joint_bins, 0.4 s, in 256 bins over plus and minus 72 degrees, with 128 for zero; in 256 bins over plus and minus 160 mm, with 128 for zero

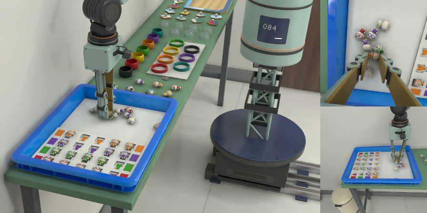R joints 28 67 64 0 50 -118, 917 -462 35, 0 0 -100, 100 0 0, 31. Torso joints 201. Camera 2162 66 847, -83 -23 -51, -28 96 3

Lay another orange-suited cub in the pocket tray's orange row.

128 126 128 128 129 129 40 128
